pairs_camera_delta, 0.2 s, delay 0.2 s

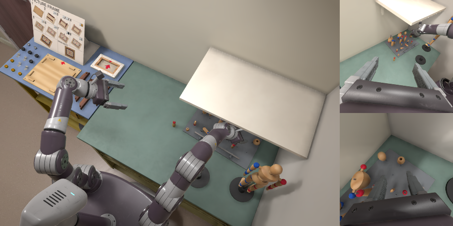R 374 118 1241, 64 19 75, 26 86 -44, 55. L -202 -72 1022, 80 12 59, 19 88 -44, 94. Base. Camera 1284, 0 -44 -90

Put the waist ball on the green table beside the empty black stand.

R: position x=+66 y=+23 z=+29 rotation rx=+0.9 ry=+3.3 rz=+4.0 | L: position x=+1 y=+0 z=+0 rotation rx=+0.0 ry=+0.0 rz=+0.0 | base forward=+0 left=+0 turn_left=+0.0
